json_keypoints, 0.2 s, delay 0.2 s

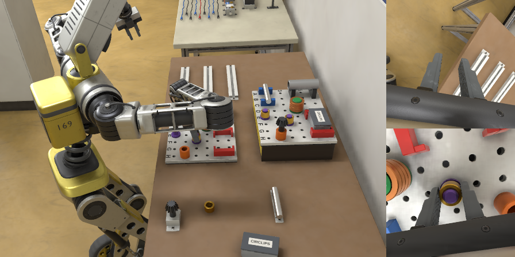R 363 -118 42, 18 -11 -98, -50 -86 0, 30. L 378 456 224, 28 20 -94, 95 -16 25, 26. Base. Camera -155 -1159 976, 35 71 -61, 88 -48 -6
{"right": {"points": [341.6, -105.3, 159.7, 375.4, -96.2, 42.2, 350.1, -139.6, 42.4]}, "left": {"points": [344.2, 432.4, 336.9, 400.0, 452.4, 230.0, 355.8, 460.0, 218.4]}, "base": [0.0, 0.0, 0.000]}

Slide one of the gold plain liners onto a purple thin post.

{"right": {"points": [341.6, -105.3, 158.0, 378.2, -91.4, 40.5, 347.5, -144.4, 40.6]}, "left": {"points": [344.4, 432.3, 336.7, 400.2, 452.3, 229.9, 356.0, 460.0, 218.3]}}
